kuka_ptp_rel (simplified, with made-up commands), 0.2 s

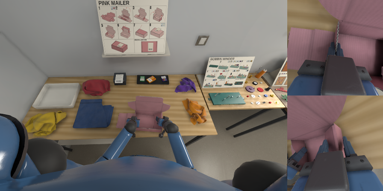R joints -16 -15 97 4 -44 20, 453 -97 57, 59 22 -78, -2 -96 -29, 49. L joints -23 -13 90 -19 -43 32, 450 110 22, 61 -2 -79, -3 -100 0, 7. Torso joints 804. Base. Camera 98 6 918, 55 5 -83, 9 -100 0

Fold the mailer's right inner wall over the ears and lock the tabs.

R: PTP_REL {A1 -5.21, A2 1.53, A3 -2.44, A4 -12.38, A5 -2.02, A6 8.38}
R: GRIP(43.2)
L: GRIP(0.3)
